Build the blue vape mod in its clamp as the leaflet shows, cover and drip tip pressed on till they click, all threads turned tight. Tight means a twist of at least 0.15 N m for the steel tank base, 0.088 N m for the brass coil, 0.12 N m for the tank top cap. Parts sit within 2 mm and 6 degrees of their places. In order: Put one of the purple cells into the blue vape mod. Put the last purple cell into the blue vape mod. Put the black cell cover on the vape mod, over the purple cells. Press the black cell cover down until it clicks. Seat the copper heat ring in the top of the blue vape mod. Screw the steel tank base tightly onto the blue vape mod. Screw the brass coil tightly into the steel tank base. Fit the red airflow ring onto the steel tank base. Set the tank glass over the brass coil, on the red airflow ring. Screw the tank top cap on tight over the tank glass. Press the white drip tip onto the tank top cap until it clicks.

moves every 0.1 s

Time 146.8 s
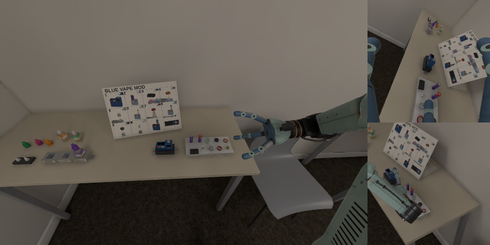C543 R547590328403525504502492600142t500418647i571541647m429541647e568519270

Rt500501500i499500500m501500500
R496501504501498498500t500512500i490494500m510494500
R490503510503496494500
R485505515505493490500t500511500i491495500m509495500
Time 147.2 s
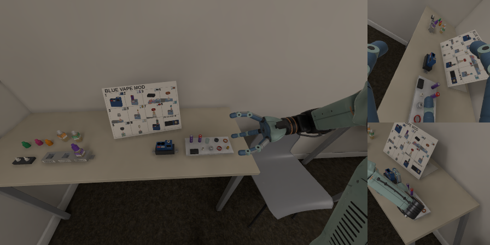C543 R544591330405531501497489599126t500429647i562535647m438535647e567519271

R481505519508489486500t500507499i491495499m509495499
R480505520509487483500t500506500i491495500m509495500
R481504519509487482500t500505500i491495500m509495500
R482504518510487482500t500506500i490494500m510494500
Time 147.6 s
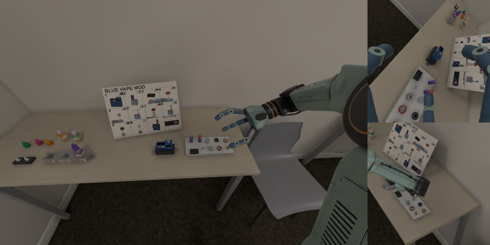C543 R536594338417555489474479594107t500436647i552530647m448530647e562520273

R483504516510486482500t500507500i490494500m510494500
R483504516510486481500t500508500i490494500m510494500
R483504516510487482500t500508500i490494500m510494500
R483504515510487482500t500508500i490494500m510494500
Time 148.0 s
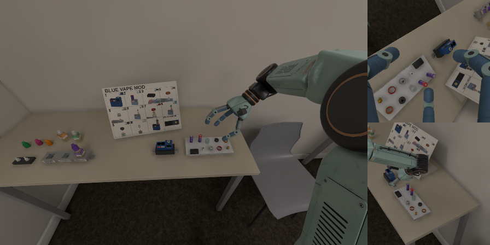C543 R529597345439577483448477582083t500445647i540523647m460523647e555520275

R483504515510486482500t500508500i490494500m510494500
R482504515510486482500t500508500i489494500m511494500
R482505515510486481500t500511500i489494500m511494500
R482505516510487482500t500512500i489494500m511494500
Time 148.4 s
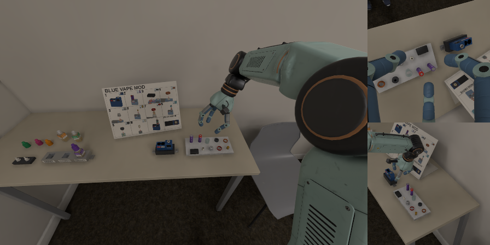C543 R522599352467593486426483565057t500456647i528516647m472516647e548521276

R481505517510487482500t500512500i490494500m510494500
R480506517510487483500t500512500i495497500m505497500
R479506518509487484500t500513500i496497500m504497500
R481506517507490486500i498499500m502499500
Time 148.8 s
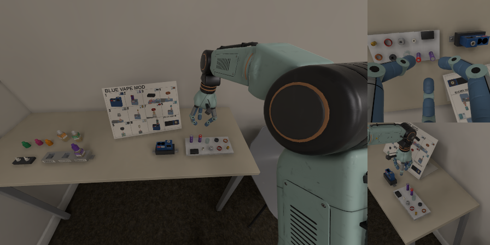C543 R515601359490599495413494550038t500470647i521512647m479512647e540523279

R484505514506493490500t500509497i486492494m515492494
R491503508504496495500t500504500i499499500m501500500
R497501503t500511496i487493494m513493494
Rt500500501i506503502m494503502
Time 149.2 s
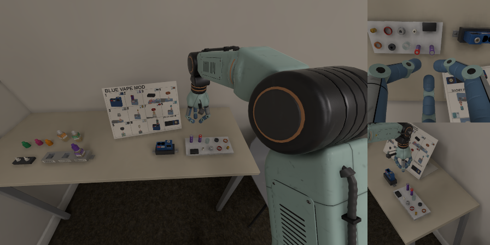C543 R510603363500600500410500543016t500481645i513507644m488507644e536526282

R500500500500500500500
hold
R502505502t500498501
R505513505
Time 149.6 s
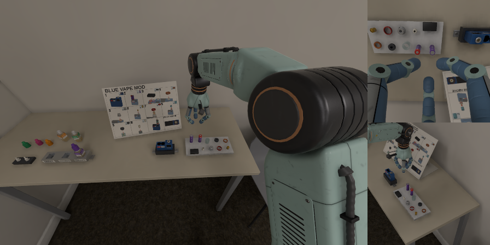C543 R511604364500600500410500543028t500477646i519511646m481511646e536526282

R508523509
R511532513
R513539515500501500500
R513542516
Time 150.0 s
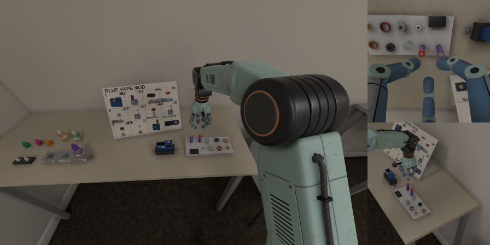C543 R515617369500600500410500544029t500477646i519511646m481511646e536531288

R512541514
R509539511500501500500
R506532507
R503523503
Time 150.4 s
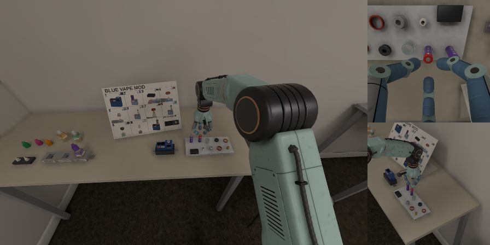C543 R519635374500600499411500545029t500477646i519511646m481511646e537538296

R501514501
R500505500
hold
hold
R500501500
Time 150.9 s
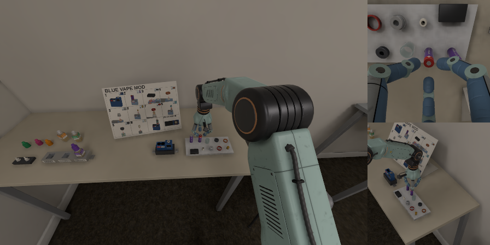C543 R519637374500600500411500545029t500477646i519511646m481511646e537540297

R500504500
R500509500
R500513500
R500514500
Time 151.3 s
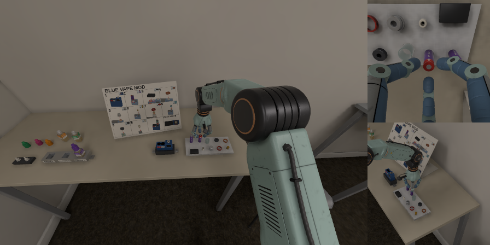C543 R519641374500600500411500545029t500477646i519511646m481511646e536541298

R500511500
R500508500
hold
hold
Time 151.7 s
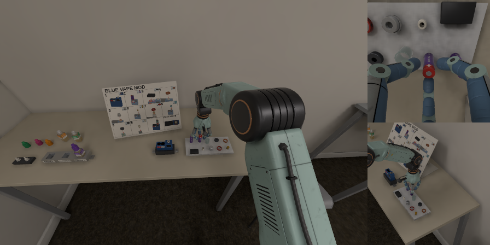C543 R519644374500600500411500545029t500477646i519511646m481511646e536542299

hold
Rt500505500i496498500m504498500
hold
Rt500505500
Rt500505500i496498500m504498500
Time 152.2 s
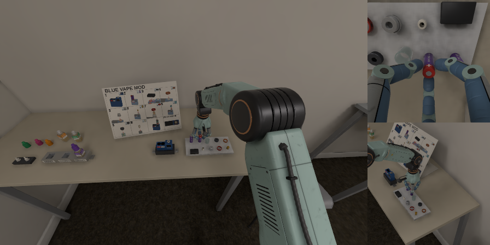C543 R519644374500600500411500545021t500482646i516509646m484509646e536542299

Rt500505500i496498500m504498500
Rt500505500i496498500m504498500
Rt500499500i501500500m504497500
Rt500503499i497498499m502498499
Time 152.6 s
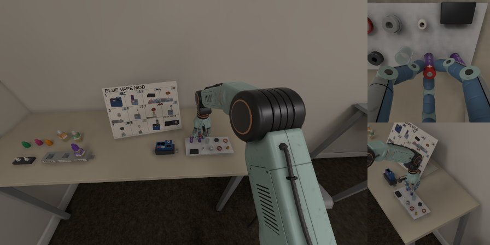C543 R519644374500600500411500545016t500485647i515509647m487508647e536542299

Rt500507497i491495496m507496496
Rt500510495i488494494m509495494
Rt500509496m509495495
Rt500508496
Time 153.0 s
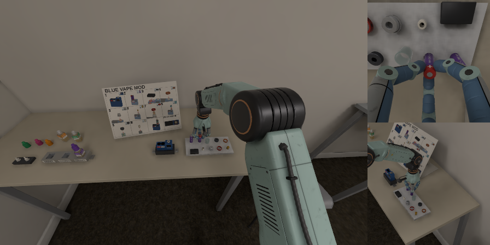C543 R519644374500600500411500545014t500486646i514508647m488507646e536542299

Rt500507497i491493495
hold
hold
R500491500
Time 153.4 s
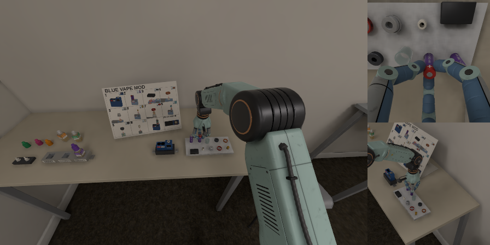C543 R519644374500600500411500545014t500486647i514508647m488507646e536542299

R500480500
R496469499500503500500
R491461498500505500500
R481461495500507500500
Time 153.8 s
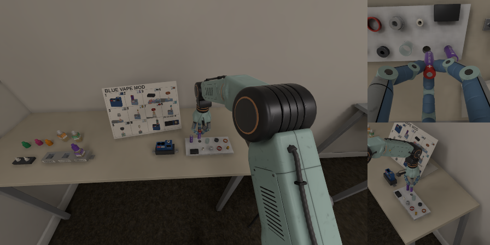C543 R518632374500600500412500548014t500486647i514508647m488507646e536538295

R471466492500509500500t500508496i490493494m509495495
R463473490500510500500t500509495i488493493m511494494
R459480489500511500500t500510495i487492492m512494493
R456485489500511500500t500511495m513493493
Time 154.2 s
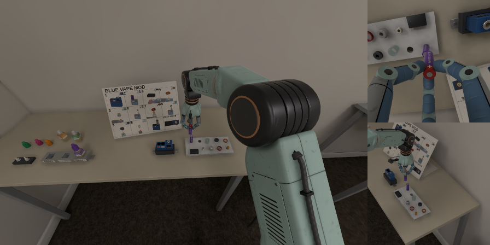C543 R502619370500600500421500561013t500486646i514508646m488507646e531534290

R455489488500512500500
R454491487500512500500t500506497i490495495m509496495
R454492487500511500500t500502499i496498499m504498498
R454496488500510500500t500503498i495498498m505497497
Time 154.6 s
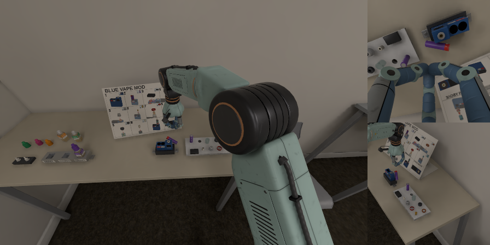C543 R482615364501600500433500574000t500492644i507503643m494504643e522535289

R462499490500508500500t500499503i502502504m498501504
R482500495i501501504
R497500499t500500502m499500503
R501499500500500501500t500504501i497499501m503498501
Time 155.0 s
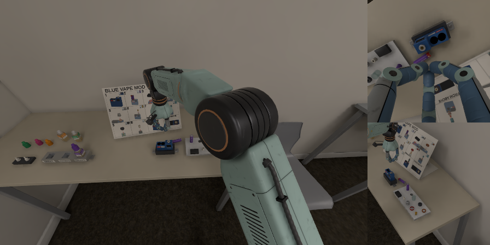C543 R473615361501600500438500579003t500491647i509505647m492505647e518537288

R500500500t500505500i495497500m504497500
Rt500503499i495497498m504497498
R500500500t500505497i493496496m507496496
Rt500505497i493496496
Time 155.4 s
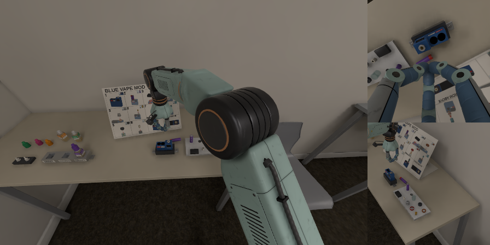C543 R472615361500600500438500579000t500493647i507504648m493504648e518537288

hold
hold
hold
hold
